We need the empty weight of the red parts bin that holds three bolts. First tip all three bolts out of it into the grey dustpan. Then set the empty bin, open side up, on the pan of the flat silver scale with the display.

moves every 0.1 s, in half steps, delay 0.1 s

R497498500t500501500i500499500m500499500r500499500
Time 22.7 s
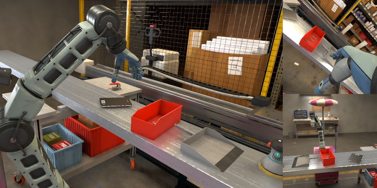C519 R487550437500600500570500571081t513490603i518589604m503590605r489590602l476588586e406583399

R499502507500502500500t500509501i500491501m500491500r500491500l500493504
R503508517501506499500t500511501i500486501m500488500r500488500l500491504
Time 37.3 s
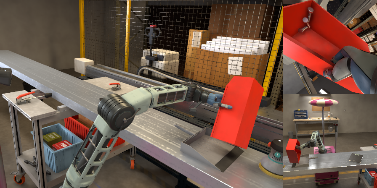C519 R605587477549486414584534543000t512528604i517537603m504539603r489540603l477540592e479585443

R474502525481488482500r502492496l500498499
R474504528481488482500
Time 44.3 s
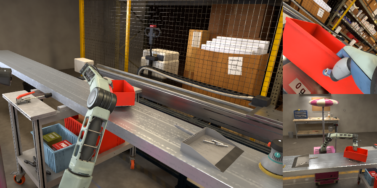C519 R452619614519596519588475540000t514530604i517540605m505539603r490537602l478539591e457594495

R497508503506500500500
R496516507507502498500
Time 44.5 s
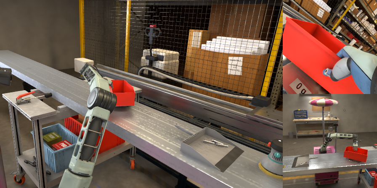C519 R452620614519596520588474540000t514530604i517540605m505539603r490537602l478539591e457594495

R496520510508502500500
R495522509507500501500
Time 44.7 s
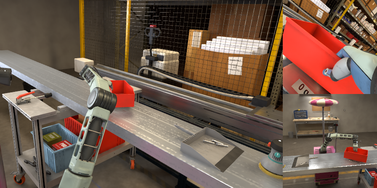C519 R452622615519596523588473538000t514530604i517540605m505539603r490537602l478539591e457595495

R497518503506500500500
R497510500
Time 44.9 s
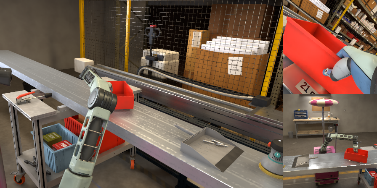C519 R451625616518595525589473538000t514530604i517540605m505539603r490537601l478539591e458595495

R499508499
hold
